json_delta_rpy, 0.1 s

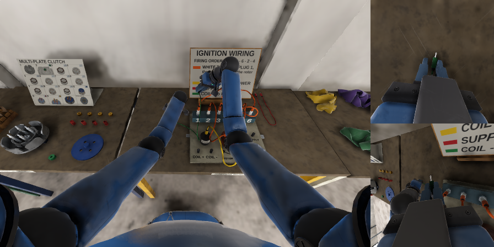R 732 -75 213, 33 49 -81, 26 -87 -42, 10. L 692 127 18, 14 44 -88, 95 -31 0, 23. Base. Head 0 52. Camera 106 0 710, 61 0 -79, 0 -100 0

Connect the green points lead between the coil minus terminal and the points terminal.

{"right": {"grip": 0.01}, "left": {"position": {"x": -0.3, "y": -0.4, "z": -0.7}}}
